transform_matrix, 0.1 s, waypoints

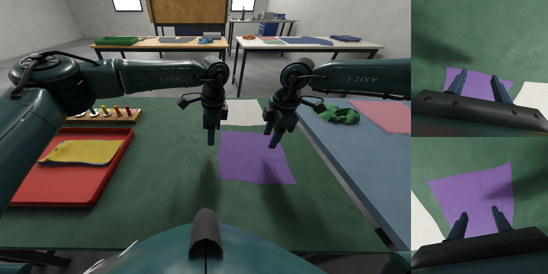R 463 -215 100, 0 1 -100, -100 6 0, 54. L 477 -19 99, 0 0 -100, 100 -6 0, 54. Base. Head 0 43. Camera 112 0 432, 73 0 -68, 0 -100 0
right matrix: -0.060 -0.998 -0.001 0.463 -0.998 0.060 0.006 -0.215 -0.006 0.002 -1.000 0.100; gripper: 0.054
left matrix: 0.062 0.998 0.003 0.477 0.998 -0.062 0.003 -0.019 0.003 0.003 -1.000 0.099; gripper: 0.054
base: 0.000 0.000 0.000
head: 0.001 0.751

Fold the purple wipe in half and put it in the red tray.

right matrix: -0.058 -0.998 0.003 0.469 -0.998 0.058 0.003 -0.249 -0.003 -0.002 -1.000 0.083
left matrix: 0.052 0.999 0.014 0.482 0.999 -0.052 -0.003 -0.052 -0.002 0.014 -1.000 0.082
head: -0.006 0.748
